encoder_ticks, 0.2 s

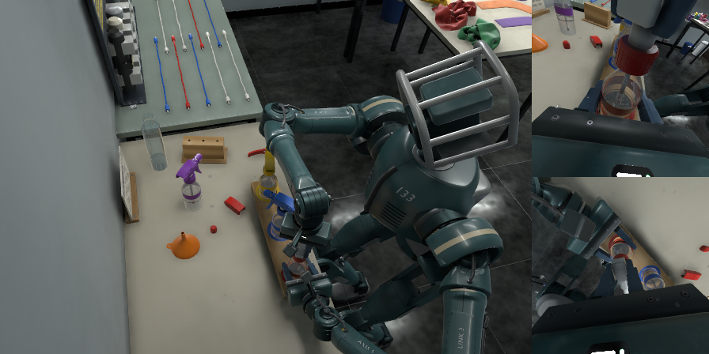R joints 101 4 -83 93 -78 97 -147, 369 68 185, 0 0 -100, 85 -53 0, 20. L joints 81 60 -106 119 -29 26 93, 364 54 77, 0 -93 -38, -100 0 0, 56. Torso joints 273. Base. Camera 626 510 1087, -20 -60 -78, -96 27 4
3200,2090,1108,3108,1158,3155,379,20,2966,2735,841,3407,1716,2346,3101,56,273,0,0,2048

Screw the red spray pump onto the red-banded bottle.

3206,2094,1100,3109,1163,3147,528,0,2966,2735,841,3407,1716,2346,3101,50,273,0,0,2048
